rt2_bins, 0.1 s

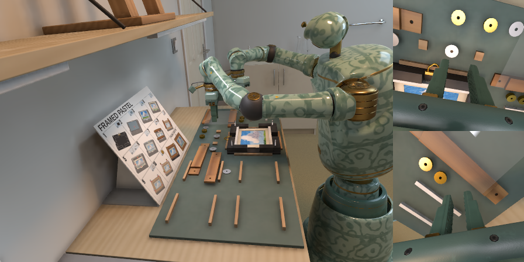R 510 -199 94, -1 4 -100, 81 -58 -4, 18. L 596 41 101, -1 0 -100, -1 -100 0, 30. Base. Camera 414 1149 531, 22 -89 -40, -98 -19 -10

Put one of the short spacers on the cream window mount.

0 117 134 128 127 127 158 214 128 128 128 128 128 128 186 128 128 128
